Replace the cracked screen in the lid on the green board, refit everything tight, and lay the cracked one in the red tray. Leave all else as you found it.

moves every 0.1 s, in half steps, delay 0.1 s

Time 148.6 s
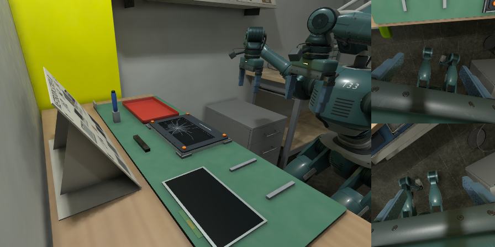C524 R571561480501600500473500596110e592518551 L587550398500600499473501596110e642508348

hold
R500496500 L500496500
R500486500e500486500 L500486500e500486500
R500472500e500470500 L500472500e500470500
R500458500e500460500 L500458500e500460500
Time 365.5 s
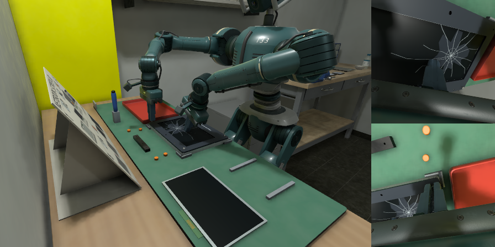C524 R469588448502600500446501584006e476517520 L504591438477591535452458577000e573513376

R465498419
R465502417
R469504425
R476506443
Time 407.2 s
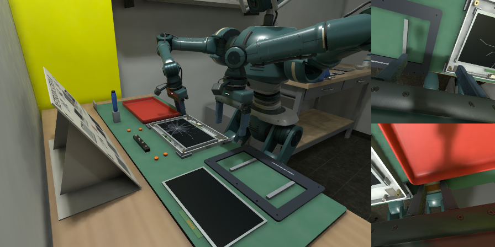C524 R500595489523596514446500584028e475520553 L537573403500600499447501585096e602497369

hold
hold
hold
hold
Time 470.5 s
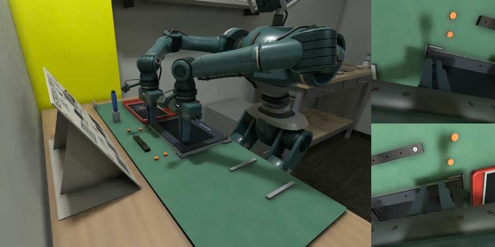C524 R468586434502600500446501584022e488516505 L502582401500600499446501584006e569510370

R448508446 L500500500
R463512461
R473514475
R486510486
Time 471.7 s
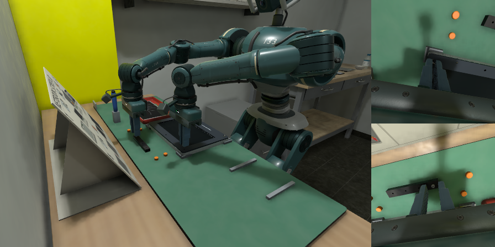C524 R459592425502600500446501584022e496524489 L502587401500600499446501584006e568513370

R500512500 L500516500
hold
R500502500
hold
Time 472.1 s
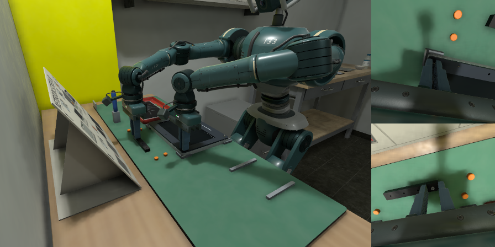C524 R459594425502600500446501584022e496525489 L502590401500600499446500584006e568514370

hold
L500502500
R500500500500500500478 L500504500500500500516
hold
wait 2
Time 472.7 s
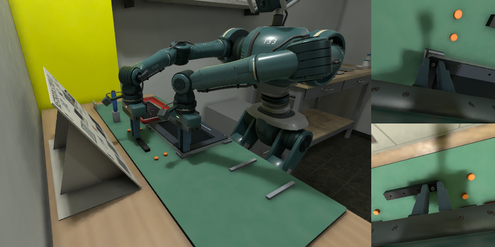C524 R459594425502600500446501584012e496525489 L502591401500600499446500584021e568515370

hold
hold
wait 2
R500486500 L500492500
R502470502 L502482498
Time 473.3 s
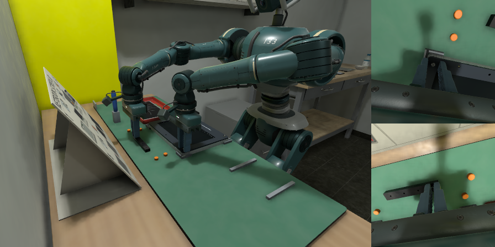C524 R459594425502600500446501584005e496525489 L502591401500600499446500584022e568515370

R507462516 L512470494
R513462534 L524460485500498500500
R524470559 L543454471500496500500e547470472
R533480577 L563454460500494500500e567470464
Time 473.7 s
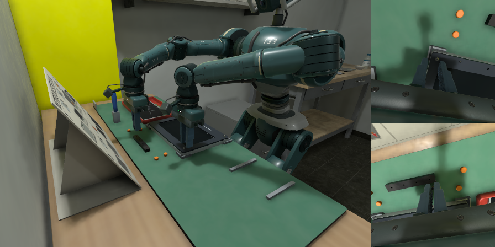C524 R461587428501600500446501584005e492520496 L504585399500600499446501584022e571512368

R537488583 L574456451500494500500e585476459
R535492579e481472589 L580458447500494500500e589484463
R528494563 L582460445500494498500e595490467
R520496545 L584460445500494498500e597496473
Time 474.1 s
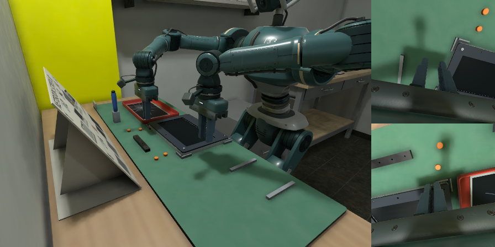C524 R468583446501600499446501584005e484512521 L522574388499600499442500581022e594506358

R511500524 L582460445e601498479
L582460445500496500500e598502487
R500500500 L582462445500494498500
L580462445500494498500
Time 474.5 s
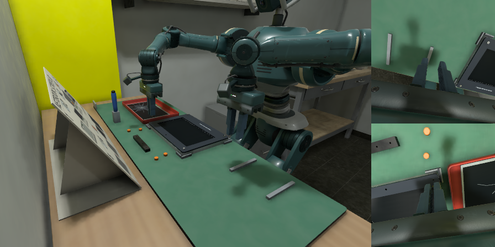C524 R470583451501600500446501584005e484511524 L537566377499600499439500580022e610506355

L574462451500494498500
L567468458500496498500
L551476466500496498500
L535482475
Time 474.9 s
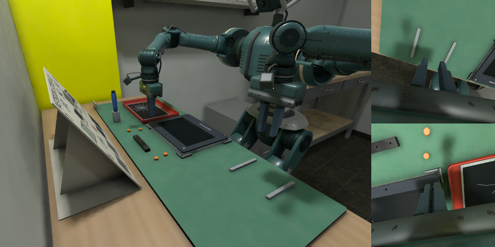C524 R470582451501600500446501584005e484511524 L554558367500600499436500577022e629510355

L520490485
hold
hold
hold
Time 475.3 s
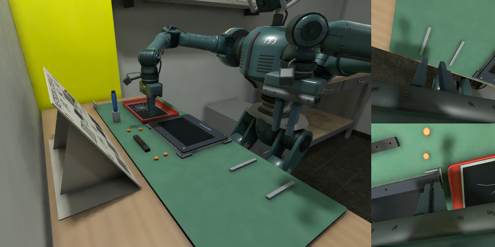C524 R470583451501600500446501584005e484511524 L559555363500600499435501576022e633512356

R500514500
R500528500
R498536500
R498534500
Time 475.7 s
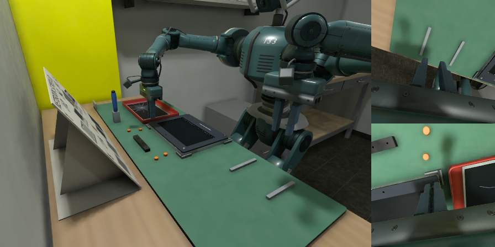C524 R470587451501600500446501584005e484514523 L559555363500600499435501576022e633512356

R500524500
R502514500
R500506500
hold
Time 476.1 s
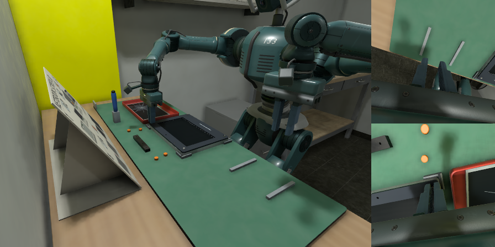C524 R470591451501600500446501584005e484515523 L559555363500600499435501576022e633512356

hold
hold
R500502500
R500504500500498500516
hold
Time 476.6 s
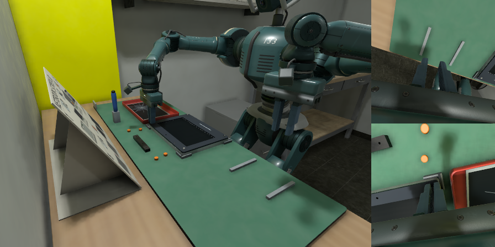C524 R470591451501600500446501584005e484516523 L559555363500600499435501576022e633512356

R500500500500500500500
R500500500
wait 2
R500492500
R498480500500502500528
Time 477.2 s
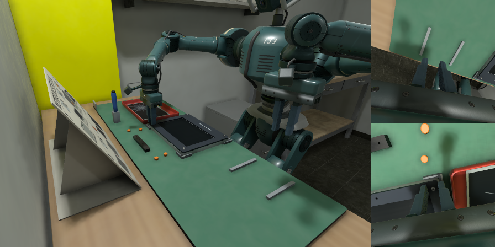C524 R470592451501600500446501584021e484516523 L559555363500600499435501576022e633512356

R490464502500506500500
R480448505500514500500
R464432511500522500500
R447422518500526500500
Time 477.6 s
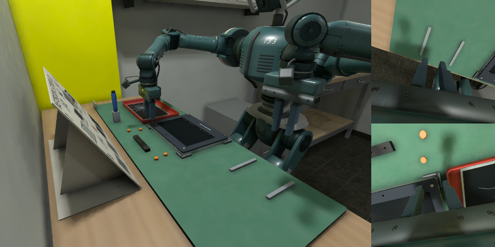C524 R467583451501600500452501588047e484511524 L559555363500600499435501576022e633512356

R435420520500528500500
R429422522500530500500
R419432525500530500500
R411448527500528500500
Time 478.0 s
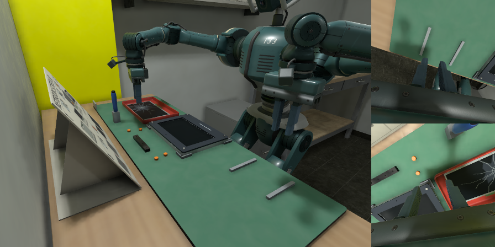C524 R452565456501600499472501596049e485506523 L559555363500600499435501576022e633512356

R411466525502526500500
R419480523502524502500
R437492518500518502500
R454500516500512502500
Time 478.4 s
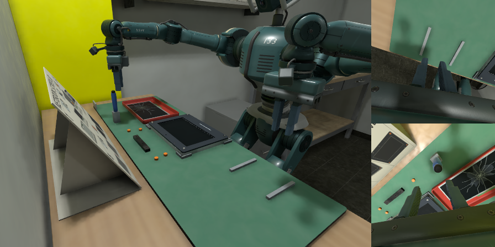C524 R435559461502600500490500599049e486506516 L559555363500600499435501576022e633512356

R476502509
hold
R498500498
hold
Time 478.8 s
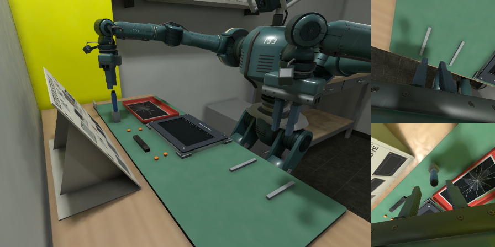C524 R429559463501600500495500600049e487508510 L559555363500600499435501576022e633512356

hold
hold
R500526504
R500556506500502500500
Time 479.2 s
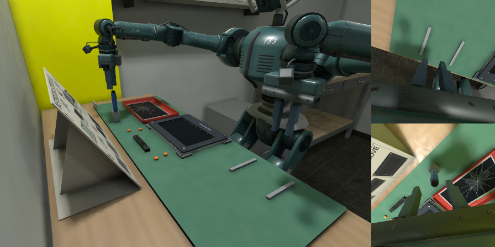C524 R429559463501600500495500600049e487509511 L559555363500600499435501576022e633512356

R500584504
R500594500
R502574500
R500542500
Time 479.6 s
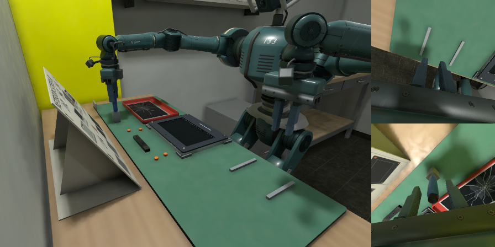C524 R429575463501600500496500600049e485515513 L559555363500600499435501576022e633512356

R500516500
hold
hold
R500498500500500500460
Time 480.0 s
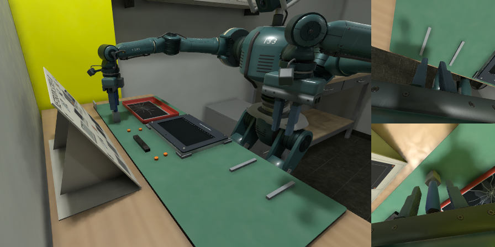C524 R429581463501600500496500600049e485518513 L559555363500600499435501576022e633512356

R500500500500500500460
R500500500500500500460
R500500500500500500464
hold
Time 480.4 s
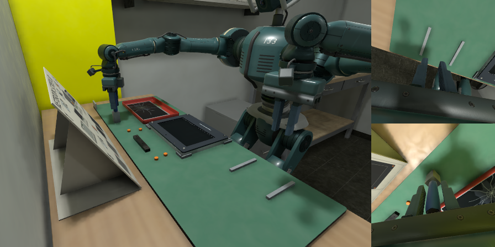C524 R429581463501600500496500600027e485518513 L559555363500600499435501576022e633512356

hold
hold
hold
R500486500
R500472500
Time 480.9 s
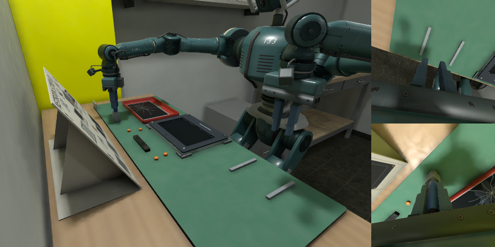C524 R429580463501600500496500600017e485517514 L559555363500600499435501576022e633512356

R500466500
R500466500
R500466500
R500466500
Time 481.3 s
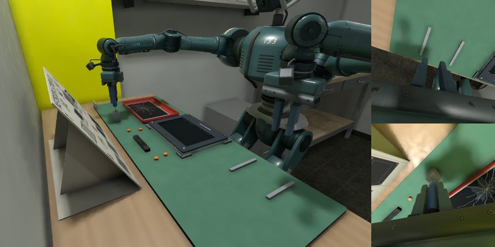C524 R429574463501600500496500600017e485515514 L559555363500600499435501576022e633512356

R500466500
R500470500
R500482500
hold
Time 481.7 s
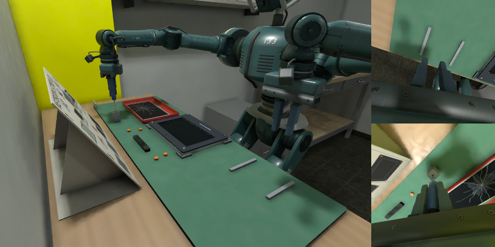C524 R429567463501600500496500600017e486512513 L559555363500600499435501576022e633512356

R500500498
hold
R504500500500498500500
R524500495500494500500e495486524
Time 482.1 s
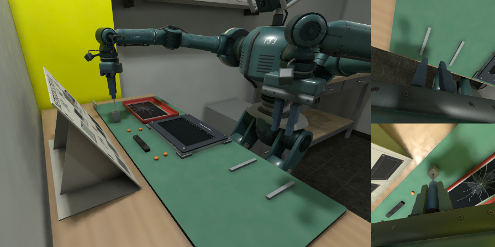C524 R429566463501600500496500600017e486511512 L559555363500600499435501576022e633512356

R548502488500488500500e493480542
R573504480500480500500e496478550
R589508473500476498500
R599510469500474498500
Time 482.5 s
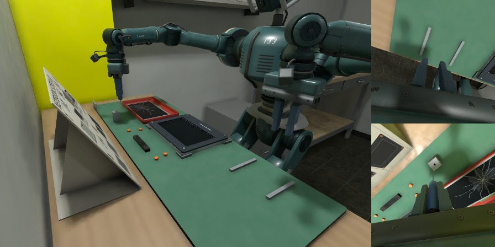C524 R439567461500600500486500599017e485508520 L559555363500600499435501576022e633512356

R599512467500474498500
R591510469500476498500
R579510473500478498500
R561508480500482500500
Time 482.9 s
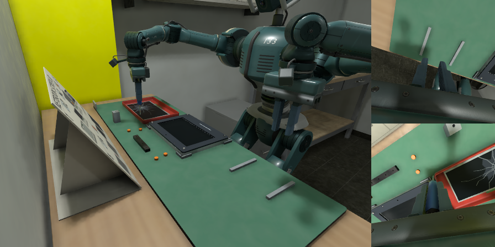C524 R459569454501600500468500595017e485506525 L559555363500600499435501576022e633512356

R544506485500488500500
R524502491
hold
hold
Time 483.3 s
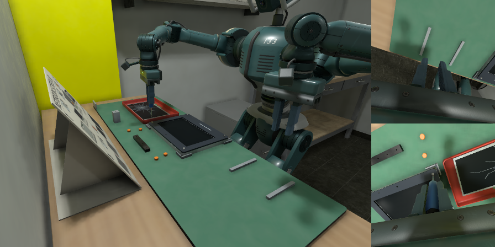C524 R470570451501600500459500591017e485505524 L559555363500600499435501576022e633512356

hold
R500500500500536500500
R500500500500574500500
R500500500500588500500e502490496
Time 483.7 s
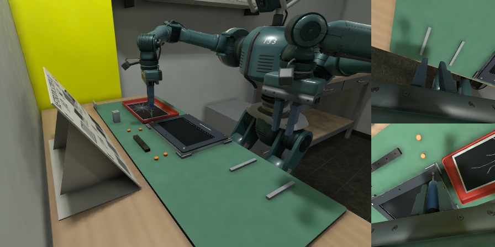C524 R470570451501600500485500599017e485505524 L559555363500600499435501576022e633512356

R500500500500582500500
R500500500500552500500
hold
hold
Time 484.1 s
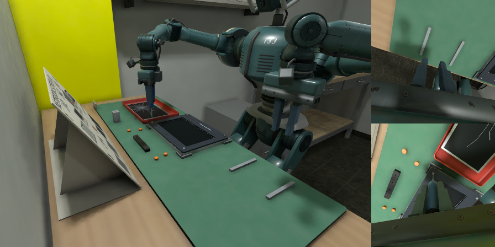C524 R470570451501600500524499597017e485504524 L559555363500600499435501576022e633512356

R500498500500500500500
R500502500
R498514500500502500500
R498526500500504500500
R498528500
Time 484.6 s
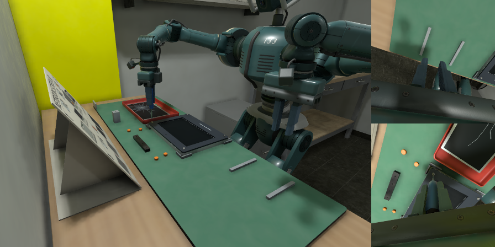C524 R469573451501600500526499597017e485505524 L559555363500600499435501576022e633512356

R500524502
R502514500
hold
hold
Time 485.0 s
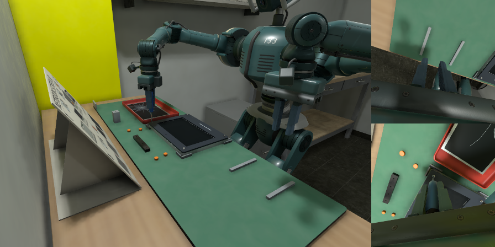C524 R469575451501600500526500597017e485506524 L559555364500600499435501576022e633512356

R500512500500544498500
R502512500500588500500e502494498
R502514500500604500500e504488498
R502514500498604500500e502490498
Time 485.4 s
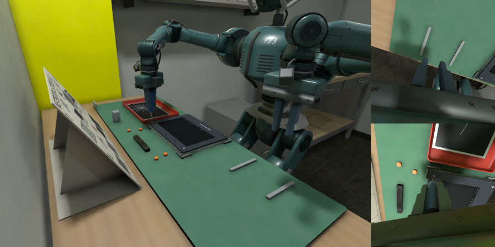C524 R469575451500600501563499578017e485505523 L559555364500600499435501576022e633512356

R502514498498604498500e502492498
R502514498498604498500
R500514498498606498500
R500514498498606500500
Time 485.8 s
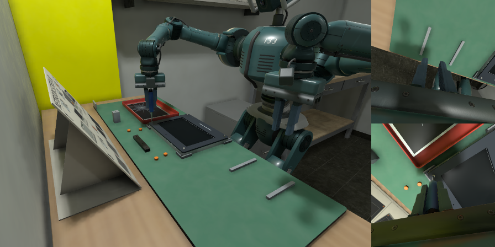C524 R470575451501600500600499501017e486501523 L559555364500600499435501576022e633512356

R500514498498606500500
R500514498498606500500e504488494
R500514498500606500500e506486492
R500514498500604500500e506488492
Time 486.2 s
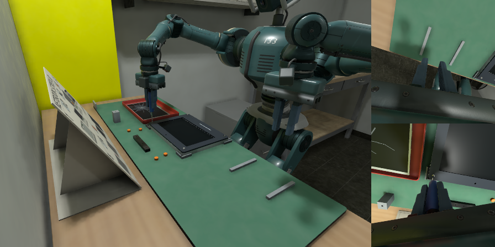C524 R470575451501600501571500430017e487498521 L559555364500600499435501576022e633512356

R498514498498604500500e504490494
R498514500498606500500e504490494
R498514500498606500500e506486492
R498514500500606500500e506488492
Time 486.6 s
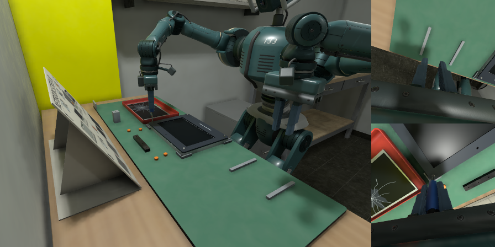C524 R470575451501600500502500400017e489495520 L559555364500600499435501576022e633512356

R498514498500606500500e500502496
R498514500500606500500e498506498
R498514500500606500500e500502498
R498514500500606500500e498504500
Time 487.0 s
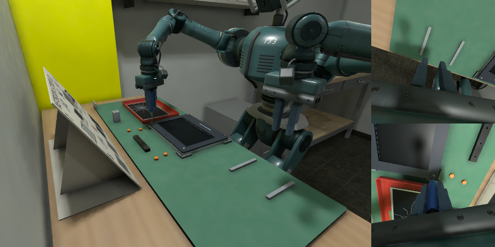C524 R470575451501600500430501428017e489494519 L559555364500600499435501576022e633512356

R498514500500606500500e498504498
R498514500500598500500e502496496
R498514500500562500500
hold
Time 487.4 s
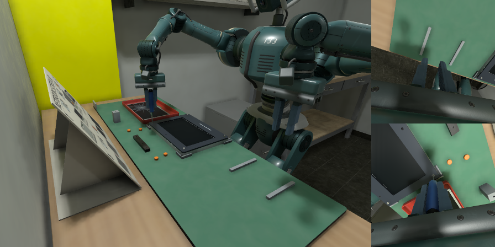C524 R470575451501600500401501483017e489493519 L559555364500600499435501576022e633512356

hold
hold
R500502500
R500492500500494502500
R500490500500456500500
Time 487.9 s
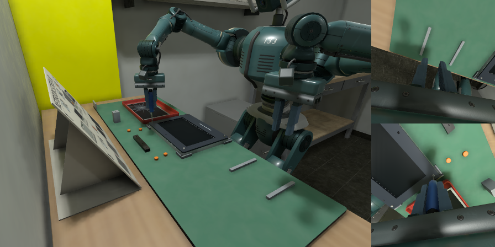C524 R470574451501600500401501485017e490492519 L558556363500600499435501576022e633512356

R500492500500416500500
R498498500500400500500
R500500500500398500500
R500500500498396500500
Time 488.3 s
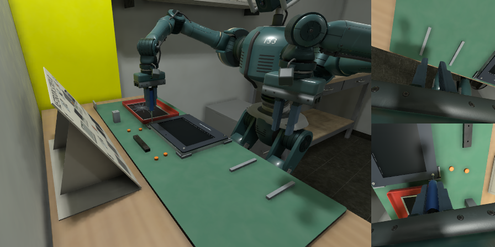C524 R470573451501600500433501426017e488496521 L559555363500600499435501576022e633512356

R500500500500394500500
R500500500500396500500
R500500500500396500500e496510504
R500500500498394500500
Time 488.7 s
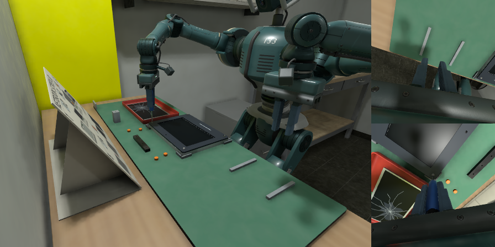C524 R470573451501600500505500400017e487499522 L559555363500600499435501576022e633512356

R502500500500394500500
R502500500500396500500
R500500500500396500500
R500500502500396500500e498508504
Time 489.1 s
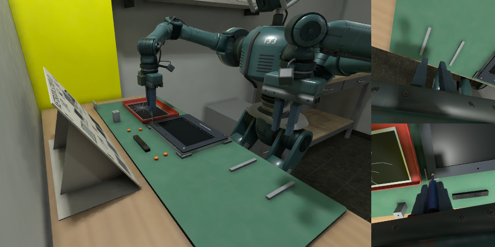C524 R470573451501600500568499426017e486501523 L559555363500600499435501576022e633512356

R500500500498396500500
R500500500498396500500
R500500500500394500500
R500500500500394500500
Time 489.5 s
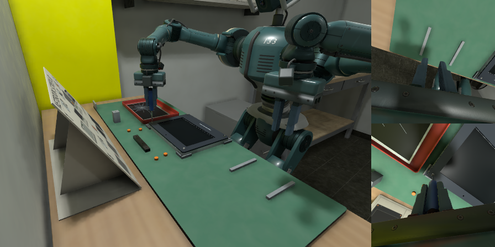C524 R470573451501600500600499506017e485505524 L559555363500600499435501576022e633512356

R500500498500396500500e498508498
R500502500500396500500
R500500500500394500500
R500500500500394500500
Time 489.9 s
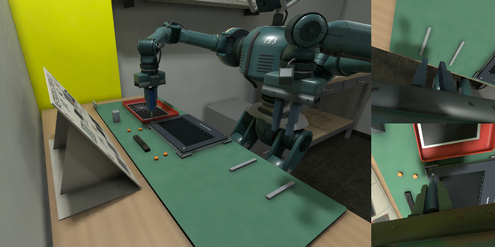C524 R470573451501600500566499575017e485507524 L559555363500600499435501576022e633512356

R500500500500396500500e500504502
R500500500500396500500
R500500500500402500500
R500512500500438500500
